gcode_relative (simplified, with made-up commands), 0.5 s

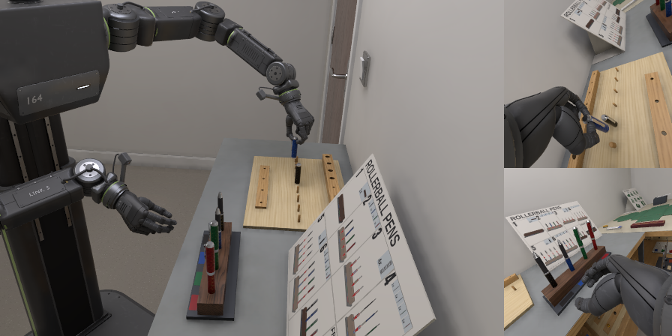R 382 50 73, 49 69 -53, 81 -58 0, 26, tips 13 20 104, 20 58 105, 5 59 105, -8 34 55, -18 33 50. L 457 487 131, 0 0 -100, -95 31 0, 4, tips 15 -27 90, 15 -49 92, 6 -38 53, -8 -35 48, -18 -35 43. Base. Camera 977 -480 616, -51 73 -46, 81 58 2

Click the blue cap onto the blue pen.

T2 G91 G1 X14.1 Y-110.5 Z26.3 A0.2 B0.4 C1.0 S0.0
T2 M100 (ring) 0.1 -1.7 -1.8
